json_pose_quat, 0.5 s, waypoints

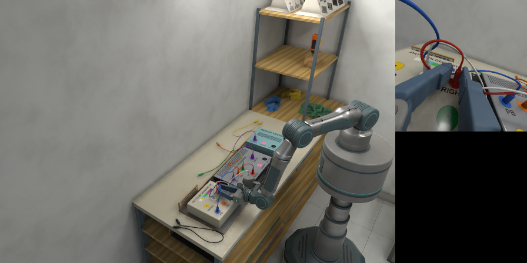R 657 320 98, 94 -29 -17, -29 -96 2, 19. Base. Camera 360 1611 1325, 26 -79 -55, -95 -30 -2
{"arm": {"position": [0.657, 0.320, 0.098], "rotation": [0.103, 0.756, -0.106, 0.637], "gripper": 0.019}, "base": [0.000, 0.000, 0.000]}

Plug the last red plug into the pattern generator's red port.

{"arm": {"position": [0.642, 0.322, 0.094], "rotation": [0.094, 0.788, -0.109, 0.599]}, "base": [0.000, -0.001, 0.000]}
